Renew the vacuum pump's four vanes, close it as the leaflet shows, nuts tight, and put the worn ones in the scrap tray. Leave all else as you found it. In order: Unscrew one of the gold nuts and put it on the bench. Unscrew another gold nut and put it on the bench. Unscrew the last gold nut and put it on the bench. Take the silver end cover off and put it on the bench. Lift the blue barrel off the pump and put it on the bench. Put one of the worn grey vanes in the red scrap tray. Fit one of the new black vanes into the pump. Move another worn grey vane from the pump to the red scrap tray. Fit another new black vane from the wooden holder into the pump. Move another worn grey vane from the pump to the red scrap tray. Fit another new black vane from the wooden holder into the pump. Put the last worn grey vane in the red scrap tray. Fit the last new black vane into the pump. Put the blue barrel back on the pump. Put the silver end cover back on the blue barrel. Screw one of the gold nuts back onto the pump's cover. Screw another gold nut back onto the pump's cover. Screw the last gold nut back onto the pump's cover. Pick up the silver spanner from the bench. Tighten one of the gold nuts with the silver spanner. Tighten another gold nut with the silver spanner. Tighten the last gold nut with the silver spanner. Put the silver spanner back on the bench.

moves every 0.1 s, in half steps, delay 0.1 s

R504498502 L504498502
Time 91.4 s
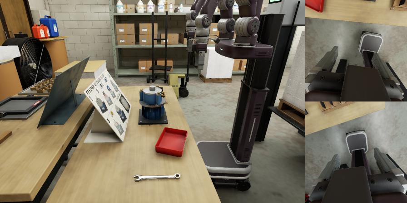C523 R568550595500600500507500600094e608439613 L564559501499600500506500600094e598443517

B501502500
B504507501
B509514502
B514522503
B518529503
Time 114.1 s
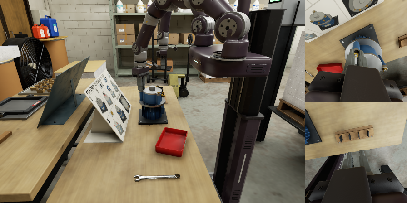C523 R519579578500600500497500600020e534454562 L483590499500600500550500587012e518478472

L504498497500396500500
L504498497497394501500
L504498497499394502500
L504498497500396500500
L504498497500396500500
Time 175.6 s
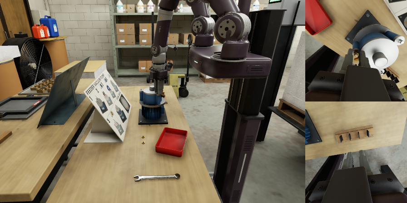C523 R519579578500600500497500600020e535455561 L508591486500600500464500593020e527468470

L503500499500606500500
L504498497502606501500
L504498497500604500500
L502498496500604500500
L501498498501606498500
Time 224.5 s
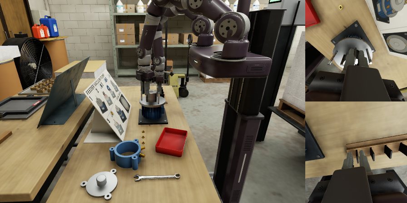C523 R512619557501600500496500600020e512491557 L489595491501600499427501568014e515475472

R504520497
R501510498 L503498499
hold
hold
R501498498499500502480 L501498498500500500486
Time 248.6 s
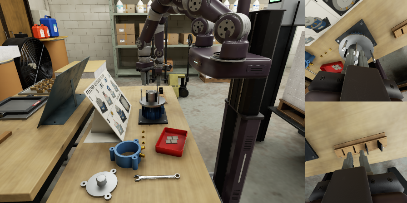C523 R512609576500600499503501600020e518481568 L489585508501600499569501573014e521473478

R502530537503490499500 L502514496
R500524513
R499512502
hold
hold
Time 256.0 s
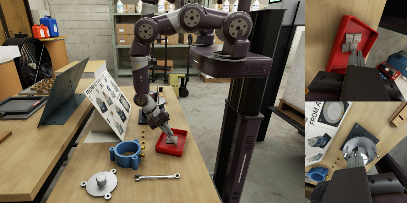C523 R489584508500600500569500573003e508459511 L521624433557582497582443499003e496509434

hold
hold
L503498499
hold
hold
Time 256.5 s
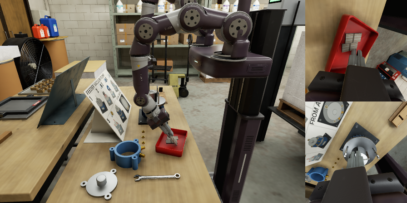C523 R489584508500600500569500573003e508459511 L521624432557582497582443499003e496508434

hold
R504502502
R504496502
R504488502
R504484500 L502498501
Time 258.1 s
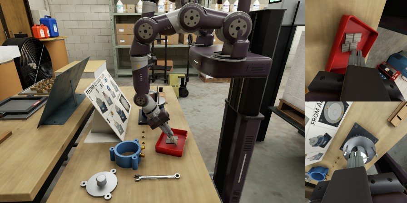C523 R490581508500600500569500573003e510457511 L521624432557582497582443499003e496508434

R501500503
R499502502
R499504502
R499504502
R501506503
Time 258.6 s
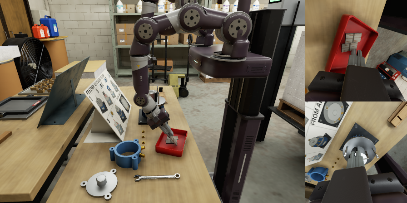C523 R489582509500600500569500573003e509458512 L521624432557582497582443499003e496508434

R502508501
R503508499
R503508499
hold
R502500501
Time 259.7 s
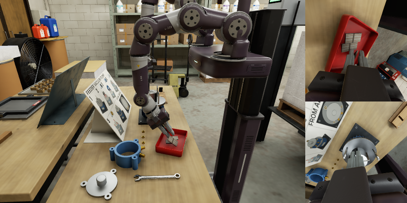C523 R489585509500600500569500573003e508460511 L521624432557582497582443499014e496508434

R503500499 L500494500
R505510498 L494470499
R505522498 L487444500
R504530497 L484434501501500503500
R505534498 L483436503500500504500
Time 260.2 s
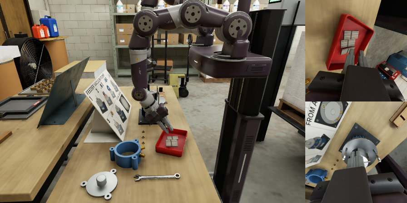C523 R489589508500600501569499573003e505464511 L518614432556583498583444499014e496498434

R504534500 L488444501501500512500
R502532501 L493454501502500519500
R503522499 L499472502502500514500
R503512499 L502490501
R505506498
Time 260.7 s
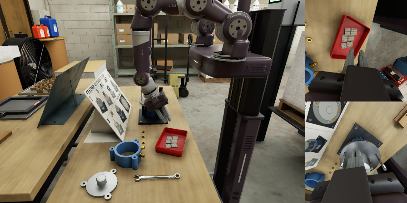C523 R490597508500600500569500573003e502471510 L516605433547588498588453498014e499485433

hold
hold
hold
hold
hold
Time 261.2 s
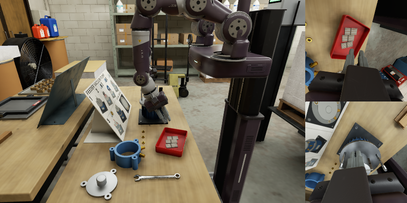C523 R490597508500600500569500573003e502471510 L516605433547588498588453498014e499485433

hold
R502498501500500500511
hold
hold
hold
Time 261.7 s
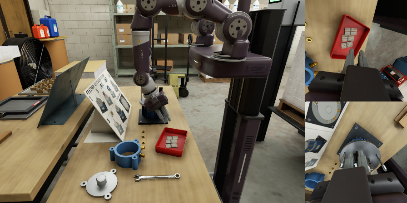C523 R490597508500600500569500573014e502471510 L516605433547588498588453498014e499486433

R502496501
R503476499
R505454498 L502496505496496503500
R505446498 L497480532477472511500
R506448505500498500506 L492462563460444518500
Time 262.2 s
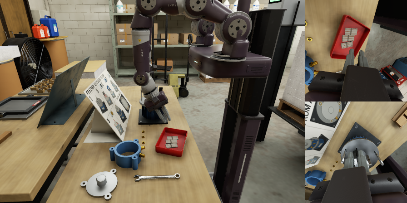C523 R490591508500600500569500573014e504466510 L516604434546589497589454504014e499485434

R519468543500490500500 L490454578457432523500
R529490580500480500500 L488454581460428527500
R534500596501476498500 L487454583466426528500
R535504599501476498500 L488456581471424526500
R535512594500478500500 L489458580477424527500
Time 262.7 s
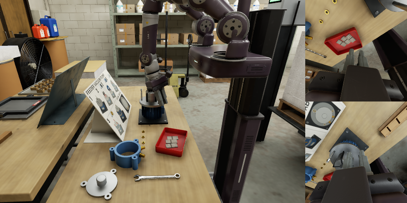C523 R496585524500600500557500582020e508459521 L512592456529595488570488571014e509471455

R533520591500478500500 L490460582482424527500
R530526591503476499500 L490472587486422527500
R530530591503476499500 L488484590492420525500
R533534591503476499500 L487492592496420525500
R531534590503476499500 L486496594500420522500
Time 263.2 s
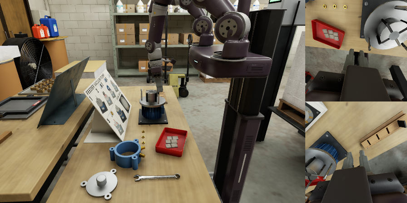C523 R506593549500600499538501593020e512465544 L509584480513599489503510599014e521463469

R530532591504478500500 L488498595503420520500
R530534591504478502500 L489500593504420518500
R533534591502476501500 L490502587508426515500
R533534591503476499500 L492504574510436512500
R532534592503476499500 L495512545508462506500
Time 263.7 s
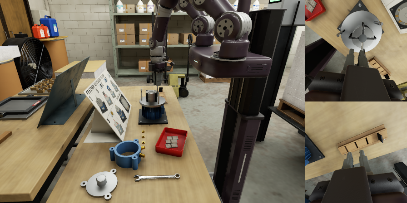C523 R516605576500600499514501599020e522478570 L506585506501600498431502572014e529467481

R531534590503476499500 L499518515504486502500
R526534581503480499500 L500514500
R522532567503484499500
R515528541503490499500
R505522516
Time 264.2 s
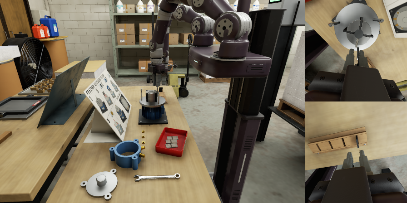C523 R523614594500600499497501600020e527487587 L505588509500600500427501568014e528470482

R500512504
R500502500502500501500
hold
hold
hold
hold
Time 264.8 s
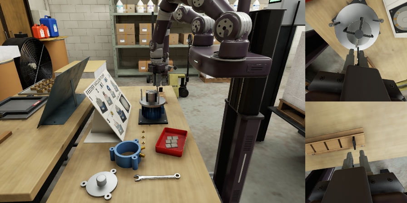C523 R523616595500600500497500600020e527489587 L505588509500600500427501568014e528470482

R503498495
R502498492 L504498497
hold
hold
hold
R504514497 L502508496
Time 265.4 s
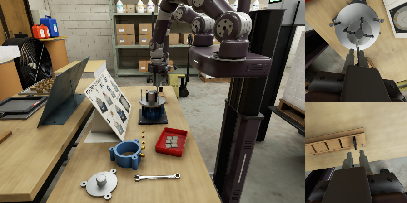C523 R522616595500600500497500600020e527489587 L506588509500600500427501568014e528470482

R504530497 L500520496
R504532497 L500524496
R501526498 L502526496
R501514498 L504526497
L504524497
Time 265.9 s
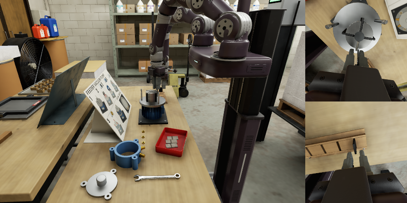C523 R523623595500600500497500600020e527496587 L505593508501600500427501568014e527474484

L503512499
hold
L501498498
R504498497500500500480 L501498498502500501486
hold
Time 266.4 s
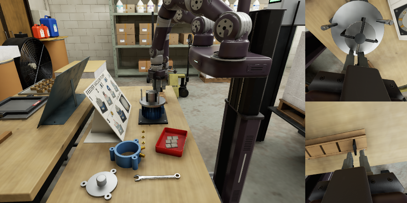C523 R522623595500600500497500600020e527497587 L505596508500600500427501568014e526477484

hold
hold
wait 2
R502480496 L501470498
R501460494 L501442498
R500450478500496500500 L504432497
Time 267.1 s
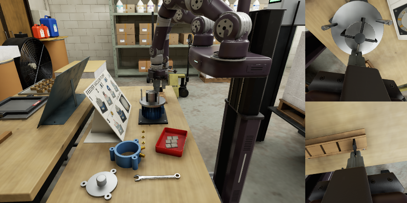C523 R522622595500600500497500600003e527495587 L505594508500600501427500568003e527475484

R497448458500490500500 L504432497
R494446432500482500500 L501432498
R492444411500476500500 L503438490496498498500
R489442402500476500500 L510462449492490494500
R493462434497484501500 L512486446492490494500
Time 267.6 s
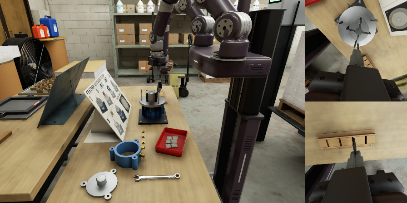C523 R520607582500600501485499599003e527481573 L505576508500600500426500568000e531461478

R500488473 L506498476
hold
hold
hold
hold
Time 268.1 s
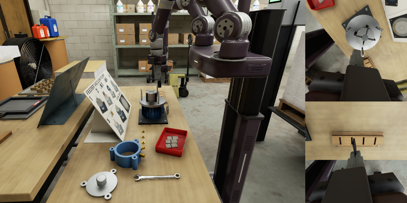C523 R519603574500600500478500598003e525476568 L506575501503600496423505564000e531459476

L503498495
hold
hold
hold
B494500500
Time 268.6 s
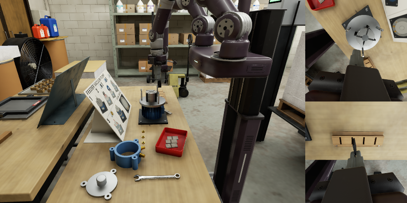C523 R519603574500600500478500598003e525476568 L507575501503600496423505564000e531459476

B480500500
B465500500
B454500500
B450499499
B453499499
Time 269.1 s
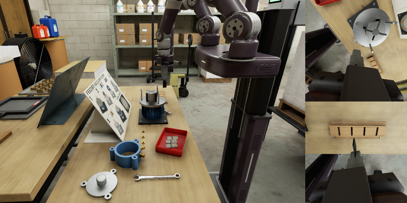C523 R532603575500600500478500598003e540476568 L520575501503600496423505564000e545459476

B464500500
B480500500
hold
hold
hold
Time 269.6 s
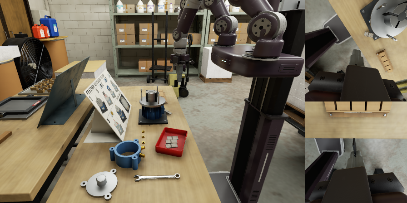C523 R549603575499600500478500598003e554476569 L536575502503600496424504564000e560459477

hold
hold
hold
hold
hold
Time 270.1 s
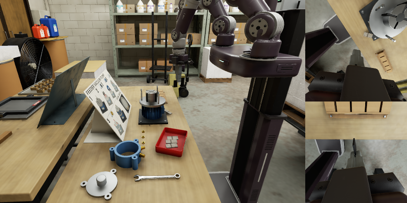C523 R549603575499600500478500598003e555476569 L536575502503600496424504564000e560459477

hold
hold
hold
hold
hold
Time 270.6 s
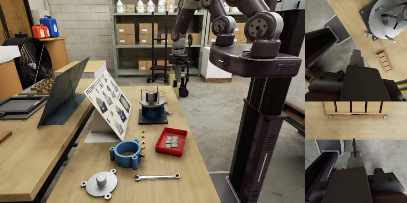C523 R548603575500600500478500598003e555476569 L536575502503600496424505564000e560459477

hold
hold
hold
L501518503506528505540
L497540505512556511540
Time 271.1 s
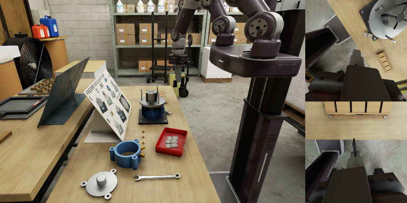C523 R548603575500600500478500598003e555476569 L536575502503600496424505564000e560459477

L496548504513564513540
L495546506514566516511
L495546506511566519500
L495544506510564521500
L497540505509556518500
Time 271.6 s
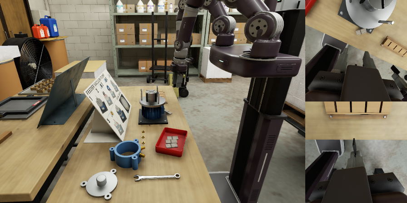C523 R548603575500600500478500598003e555476569 L534587505491599508472489595042e558466480

L498534504505548516500
L496532503504546518500
L496536503503550521500
L496540504503556526500
L495542506502558528500
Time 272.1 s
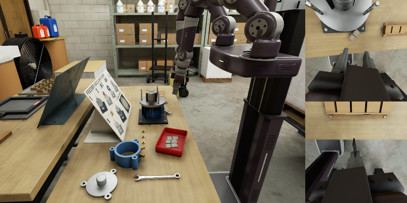C523 R548603575500600500478500598003e555476569 L532598507481596520523485596042e556476481

L495542506499554529500
L496536503498542526500
L500530500498530521500
L500526500498518517500
L501522498498508513500
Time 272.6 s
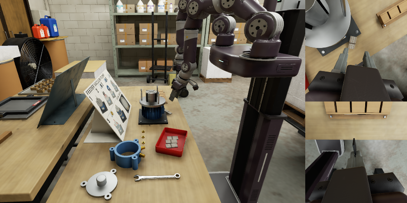C523 R548603575500600500478500598003e555476569 L531609508470591529564496576042e555488484

L498516499499502511500
L499516497500498509500
L499516497498498508500
L501516498497498510500
L501516498499498511500
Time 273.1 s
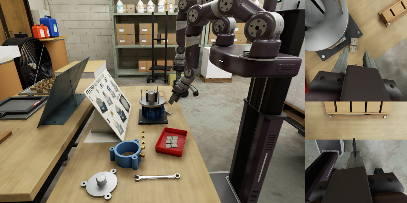C523 R548603575500600500478500598003e555476569 L530615508462588529566504575042e556495487

L500516496500498509500
L499516497498498508500
L501516498498500508500
L501516498500498509500
L500514496500498509500
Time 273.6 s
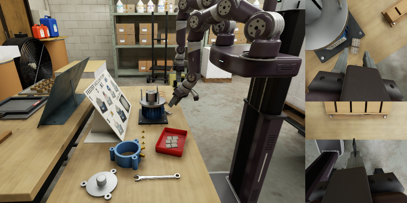C523 R548603575500600500478500598003e555476569 L529620508454585527565511575042e559503490

L502508496e494516526
L501500498499500502500
Le491504518
Le493504514
hold
